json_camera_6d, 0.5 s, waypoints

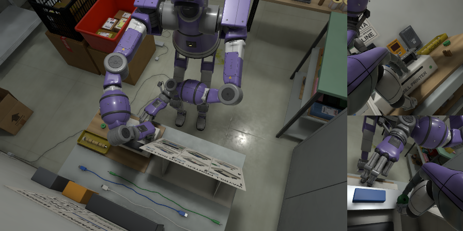R -122 92 1042, 6 45 89, 78 -58 24, 11, tips 15 29 124, 15 65 125, 7 45 63, -10 43 56. L -136 26 1156, -31 73 61, 62 -33 71, 60, tips 15 -10 124, 24 -84 125, 6 -85 125, -10 -40 66. Base. Camera 1086, -6 -45 -89
{"right": {"position": [-0.122, 0.092, 1.042], "rotation": [-0.626, -0.681, 0.380, 0.778, -0.580, 0.241], "gripper": 0.011, "thumb": [0.015, 0.029, 0.124], "index": [0.015, 0.065, 0.125], "middle": [0.007, 0.045, 0.063], "ring": [-0.010, 0.043, 0.056]}, "left": {"position": [-0.136, 0.026, 1.156], "rotation": [-0.725, -0.592, 0.351, 0.617, -0.332, 0.713], "gripper": 0.060, "thumb": [0.015, -0.010, 0.124], "index": [0.024, -0.084, 0.125], "middle": [0.006, -0.085, 0.125], "ring": [-0.010, -0.040, 0.066]}, "base": [0.000, 0.000, 0.000]}

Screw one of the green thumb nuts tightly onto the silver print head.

{"right": {"position": [-0.123, 0.094, 1.042], "rotation": [-0.626, -0.681, 0.381, 0.778, -0.580, 0.241], "gripper": 0.000, "thumb": [0.016, 0.039, 0.121], "index": [0.017, 0.055, 0.122], "middle": [0.007, 0.045, 0.062], "ring": [-0.010, 0.043, 0.056]}, "left": {"position": [-0.134, 0.029, 1.163], "rotation": [-0.726, -0.592, 0.349, 0.624, -0.354, 0.697], "gripper": 0.045, "thumb": [0.015, -0.010, 0.124], "index": [0.024, -0.085, 0.125], "middle": [0.006, -0.073, 0.124], "ring": [-0.010, -0.040, 0.066]}, "base": [0.000, 0.000, 0.000]}
